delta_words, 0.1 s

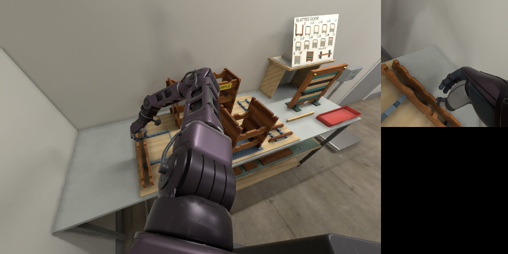R -247 540 427, -1 100 0, -90 -1 -43, 16, tips 13 25 105, 20 53 105, 6 53 105, -9 34 55, -18 33 50. Base. Head -80 47. Camera 1528, 0 73 68, 100 0 0

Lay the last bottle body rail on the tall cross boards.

R left 8 down 45 away 18 cw 5 open 1t500500500i500500500m499500500r500500500l500500500 B500500500
